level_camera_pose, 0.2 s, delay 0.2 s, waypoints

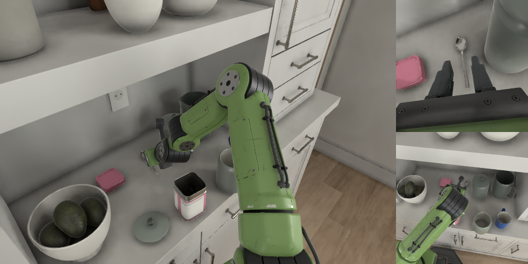R -140 596 643, -40 66 63, 85 0 53, 34. Camera 1594, 1 61 79, 100 -2 0
R465649411460566563585500553034

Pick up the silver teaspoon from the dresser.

R464658412460567563585501553034
